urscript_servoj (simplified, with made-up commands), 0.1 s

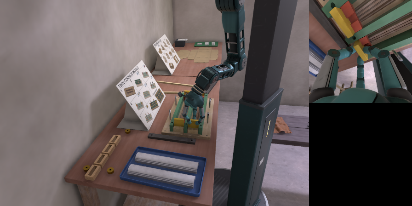R joints -91 -27 126 -21 -62 -144, 110 216 82, -1 6 -100, -50 -86 -4, 21, tips 0 -20 153, 13 8 153, -18 10 153. Torso joints 829. Base. Camera -451 978 701, 65 -59 -47, -70 -71 -8
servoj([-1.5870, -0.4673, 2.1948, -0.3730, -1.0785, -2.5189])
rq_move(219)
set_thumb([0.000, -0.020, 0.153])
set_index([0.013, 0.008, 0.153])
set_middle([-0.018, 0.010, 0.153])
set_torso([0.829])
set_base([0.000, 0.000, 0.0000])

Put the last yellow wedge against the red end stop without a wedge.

servoj([-1.5854, -0.4681, 2.1883, -0.3734, -1.0702, -2.5171])
rq_move(245)
set_thumb([0.000, -0.018, 0.153])
set_index([-0.002, -0.001, 0.144])
set_middle([-0.013, 0.007, 0.151])
set_base([0.000, 0.000, 0.0002])
